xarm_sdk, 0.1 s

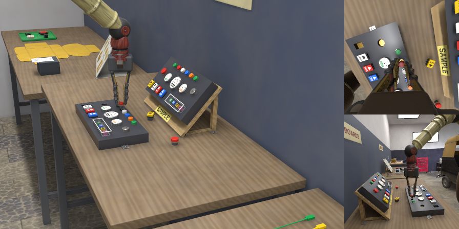R 721 -54 941, 0 0 -100, 82 -57 0, 17. Camera -248 -1361 1545, 64 67 -38, 73 -68 2
arm.set_servo_cartesian([721.2, -53.7, 941.3, -179.9, 0.0, 55.2])
arm.set_gripper_position(112)

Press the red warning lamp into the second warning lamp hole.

arm.set_servo_cartesian([720.2, -54.2, 937.6, -179.9, 0.0, 55.2])
arm.set_gripper_position(0)
